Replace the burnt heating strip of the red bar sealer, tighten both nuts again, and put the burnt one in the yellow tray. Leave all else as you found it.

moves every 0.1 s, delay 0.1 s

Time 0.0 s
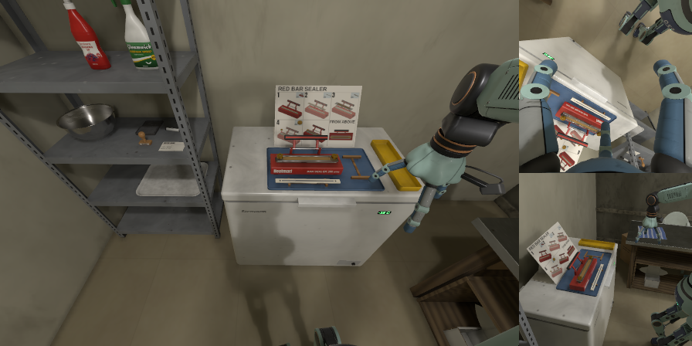C546 R586596323500600499401500485142t500418647i571541647m429541647e549508248 E491546

hold
B502498499
B509493496
B518486491
B526479487
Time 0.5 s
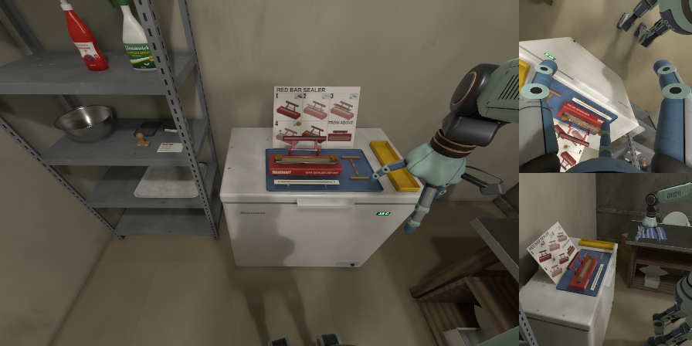C545 R586596323500600500401500484142t500418647i571541647m429541647e550508249 E491546

B532473485
B537469482
B539466480
B539466481
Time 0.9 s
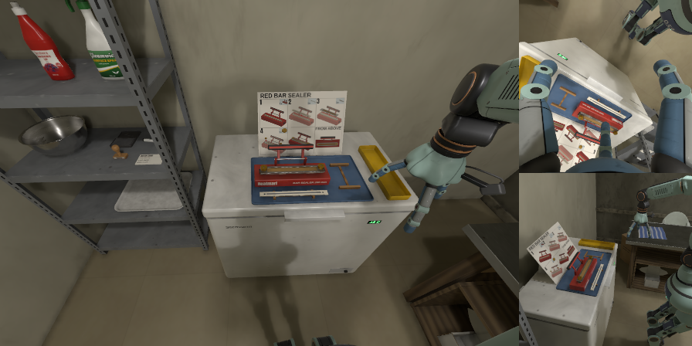C546 R586596323500600499401500484142t500418647i571541647m429541647e550508248 E491546

B539468482
B536471483
B530475485
B523480488
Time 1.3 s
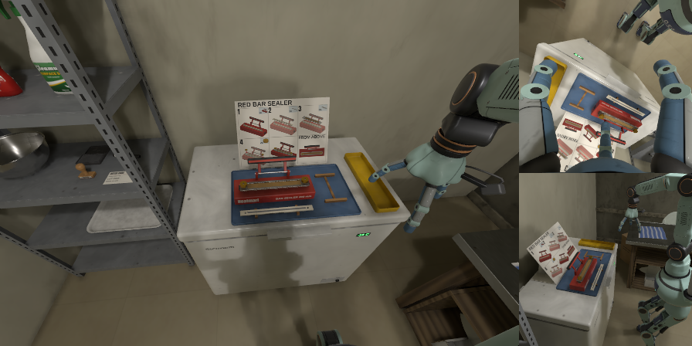C546 R586597323500600499401499484142t500418647i571541647m429541647e549508247 E491546

B515487492
B507494496
hold
hold
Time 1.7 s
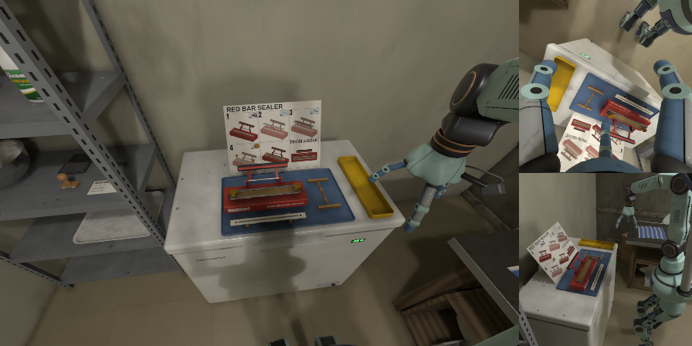C546 R586596323500600499401499484142t500418647i571541647m429541647e549508248 E491546

hold
hold
hold
hold
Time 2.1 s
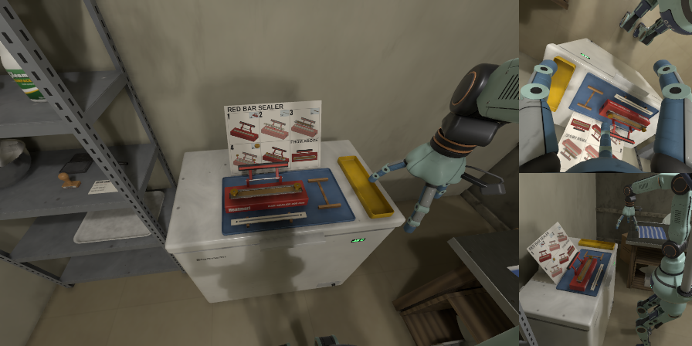C546 R586596323500600499401500484142t500418647i571541647m429541647e549508248 E491546

hold
E504503
E518513
E533525
E537527
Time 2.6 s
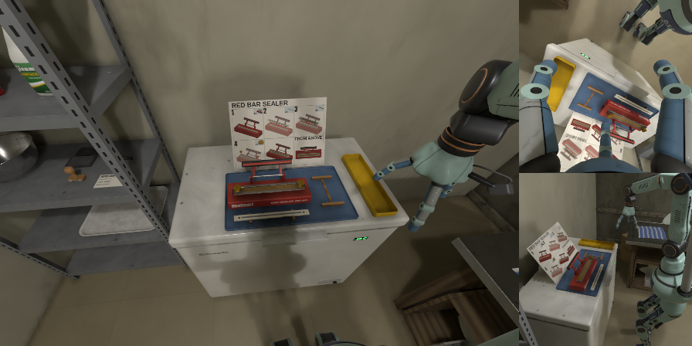C548 R591595318500600499400500490142t500418647i571541647m429541647e551507246 E495548

hold
hold
hold
hold
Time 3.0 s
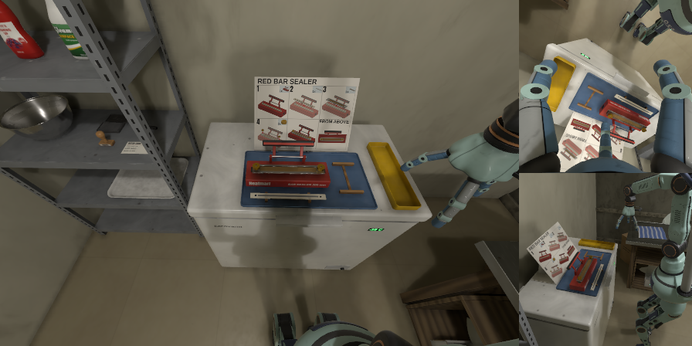C552 R599594311500600499400500499142t500418647i571541647m429541647e552506242 E500552

hold
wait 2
R497502504500508500500t500509500i492495500m508495500
R493504509500518500500t500512500i490494500m510494500
R490506515500527500500t500511500i490495500m509495500
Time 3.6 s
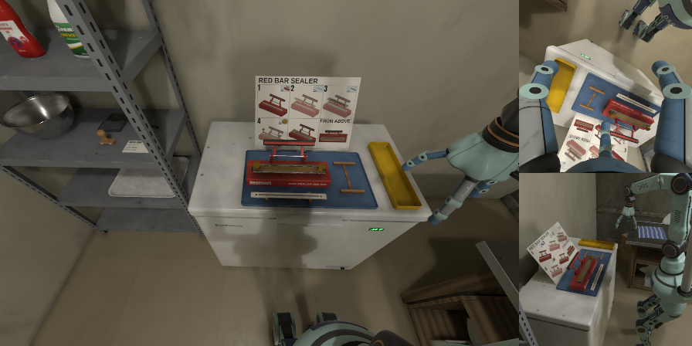C552 R598595312500600499401500513131t500426647i564537647m436537647e552506243 E500552

R487508519500535500500t500508499i491495499m509495499
R485509522500541500500t500506500i491495500m509495500
R484510524501544500500t500505500i491494500m509495500
R484511524501545501500t500506500i490494500m510494500
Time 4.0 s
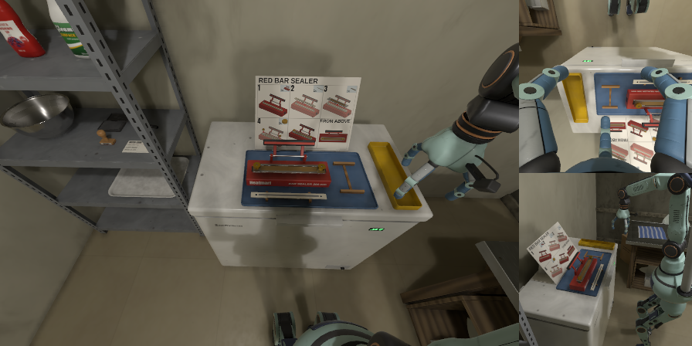C552 R591599322500600499424501565109t500435647i553531647m447531647e555507248 E500552

R483510523501545501500t500507500i490494500m510494500
R484510523500545500500t500508500i490495500m510494500
R484510524500545500500t500508500i490494500m510494500
R484510524501545500500t500508500i490494500m510494500
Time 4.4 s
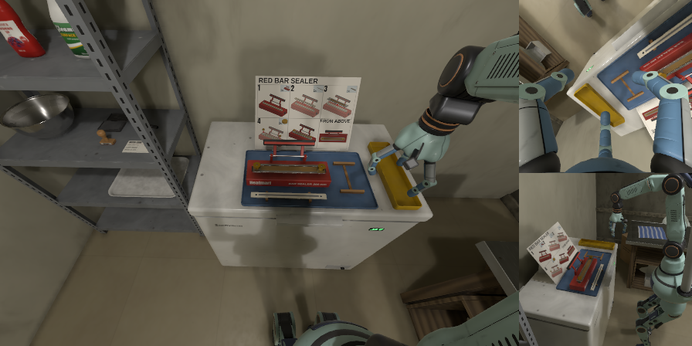C552 R584603332500600499483501598085t500444647i541524647m458524647e557509256 E500552

R483510523501545501500t500508500i490494500m511494500
R483510523501545501500t500508500i494497500m509495500
R484510523501544500500t500511500i495497500m505497500
R484510523501545500500t500512500i496498500m503498500
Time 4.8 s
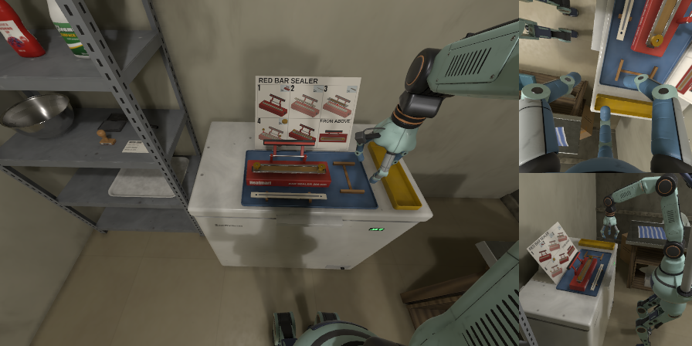C552 R577608342500600499548500588063t500455647i532519647m469518647e558511264 E500552

R484510524501545501500t500508500i499499500
R484510523500544501500t500510498i484491495m515491495
R483510523500545501500t500504500i499499500m501500500
R483510524501546500500t500511497i488493496m511494496
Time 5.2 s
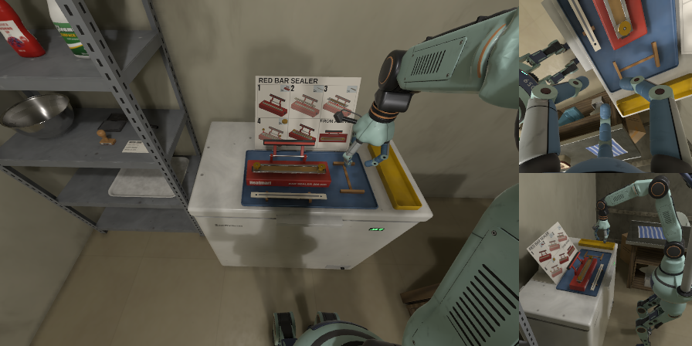C552 R569612352500600499593501538041t500467646i523513645m477513645e557515274 E500552

R484509524501545500500t500499501i506504502m493504502
R484509523501544500500t500498501
R485510522501544500500
R486512520501545501500
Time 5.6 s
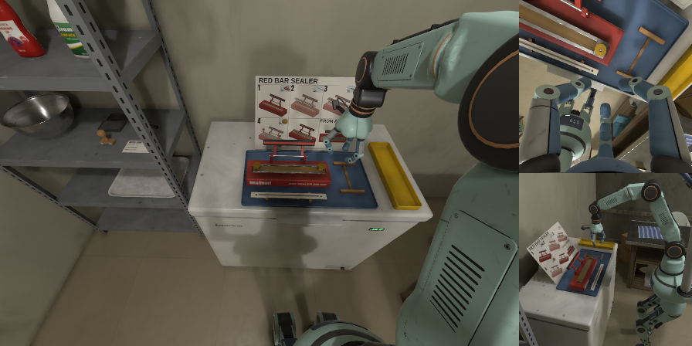C552 R562617363501600500596499471049t500467647i528516647m472516647e556521282 E500552

R488513518500545501500m499501500
R490515514500545500500i501500500
R493517509501544500500
R497517505501540500500
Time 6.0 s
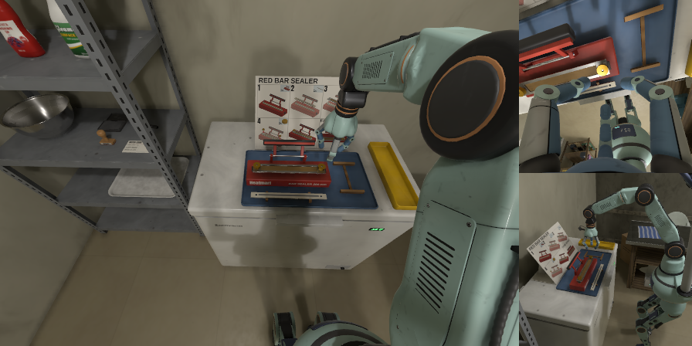C552 R558623369500600500556500417051t500466647i529517647m471517647e555525289 E500552

R499517502500535501500
R500514500500527501500
R500509500500518500500
R500504500500509500500
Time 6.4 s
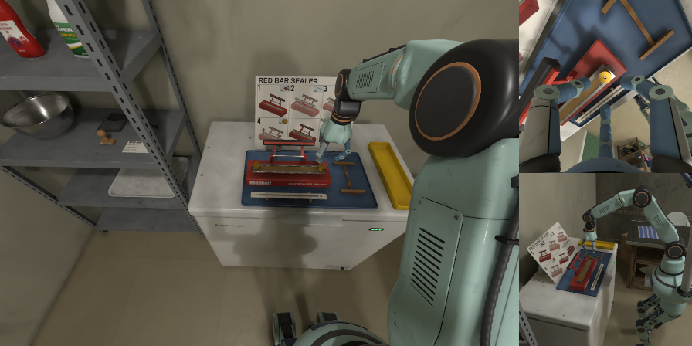C552 R557629369500600500517500401051t500466647i529517647m471517647e555527292 E500552

hold
hold
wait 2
R500506500t500505500i495497500m504497500
R500513500
